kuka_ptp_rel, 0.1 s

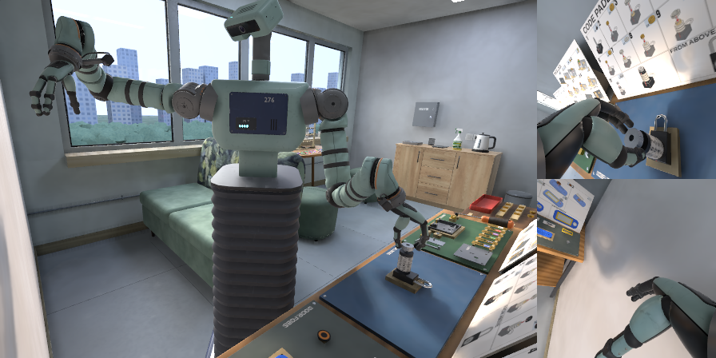R joints -22 93 47 118 117 -91 53, 358 -431 399, 0 0 -100, 100 0 0, 81, tips 13 -10 103, 18 89 104, 3 90 105. L joints 9 8 9 116 30 -151 129, 354 401 103, 0 0 -100, -1 -100 0, 33, tips 13 -17 105, 20 -62 105, 5 -62 106. Torso joints 365. Base. Camera 989 58 421, -97 -2 -25, -3 100 4

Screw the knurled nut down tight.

R: PTP_REL {A1 -0.01, A2 0.00, A3 0.07, A4 0.08, A5 0.02, A6 -0.06, A7 0.10}
L: GRIP(21.8)
